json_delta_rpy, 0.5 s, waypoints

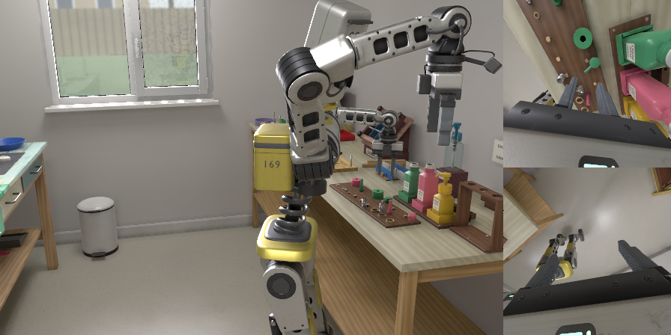R 302 -354 1331, 0 0 -100, 0 -100 0, 110. L 295 486 994, 0 1 -100, 99 -13 0, 35. Base. Camera 105 -1325 1534, -18 94 -28, 98 18 -1

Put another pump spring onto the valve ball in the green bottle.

{"right": {"position": {"x": 0.1, "y": 0.2, "z": 0.0}}, "left": {"position": {"x": -75.2, "y": -43.4, "z": -67.0}, "rotation": {"roll": -0.1, "pitch": -0.1, "yaw": -6.7}}}
